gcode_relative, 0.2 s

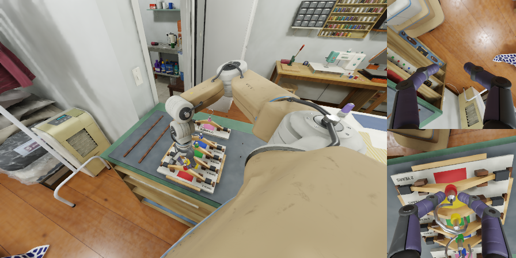R 317 -283 119, 0 -1 -100, 99 14 0, 20, tips 0 -18 146, 0 18 146. L 375 249 228, -1 0 -100, 39 92 0, 41, tips 0 29 146, 0 -29 146. Base. Head -48 43. Camera 72 -62 652, 49 -55 -68, -75 -67 0

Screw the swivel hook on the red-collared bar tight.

T1 G91 G1 X-0.4 Y0.3 Z0.1 A0.1 B0.1 C17.9 S20.3
